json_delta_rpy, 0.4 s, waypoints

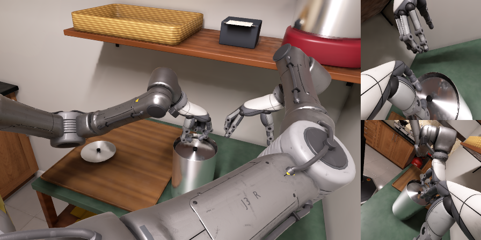R 728 -25 299, 0 0 -100, -45 89 0, 104, tips 9 -10 133, 25 113 135, 6 113 135, -12 113 131. L 658 120 236, 1 0 -100, -93 36 -1, 11, tips 16 -30 122, 18 -67 123, 7 -48 69, -11 -46 62. Base. Camera 153 -344 733, 58 62 -52, 75 -66 5

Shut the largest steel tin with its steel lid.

{"right": {"position": {"x": -0.4, "y": 0.8, "z": 0.3}, "thumb": {"thumb_x": -0.1, "thumb_y": 0.0, "thumb_z": 0.0}, "index": {"index_x": -0.2, "index_y": -0.6, "index_z": 0.0}, "middle": {"middle_x": 0.7, "middle_y": 0.4, "middle_z": -0.2}, "ring": {"ring_x": -0.4, "ring_y": 0.6, "ring_z": 0.1}}, "left": {"position": {"x": -52.3, "y": 130.6, "z": -3.7}, "rotation": {"roll": -0.1, "pitch": 0.4, "yaw": 1.0}, "thumb": {"thumb_x": -0.3, "thumb_y": -0.5, "thumb_z": 0.0}, "index": {"index_x": -0.1, "index_y": -3.8, "index_z": 0.0}, "middle": {"middle_x": -0.3, "middle_y": 0.4, "middle_z": 11.0}, "ring": {"ring_x": 0.0, "ring_y": 2.6, "ring_z": 9.4}}, "base": {"forward": 0.1, "left": 0.0, "turn_left": 0.0}}
